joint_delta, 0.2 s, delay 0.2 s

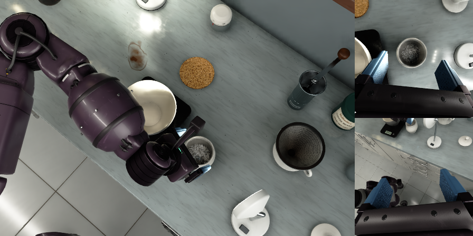R joints 73 53 -14 118 -78 81 -6, 567 -95 317, 10 79 -60, 99 -15 -3, 94. L joints 70 92 -54 129 -125 79 88, 601 370 123, 54 27 -80, 44 -90 -1, 94. Torso joints 177. Camera 543 168 996, 4 31 -95, 99 -10 1

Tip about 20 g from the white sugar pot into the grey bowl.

R500500500500500500500500 L490493496497483498516500
